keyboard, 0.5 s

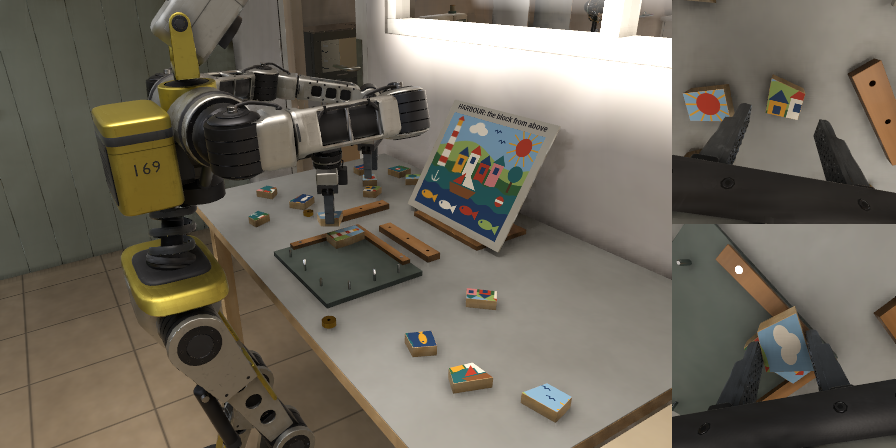R -39 523 1184, 0 100 0, 1 0 100, 43. L 74 524 1485, 0 100 0, -28 0 -96, 63. Base. Camera 601, -2 42 91, 100 5 0

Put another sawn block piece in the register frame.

R> d55 r1 s34 e48 x2
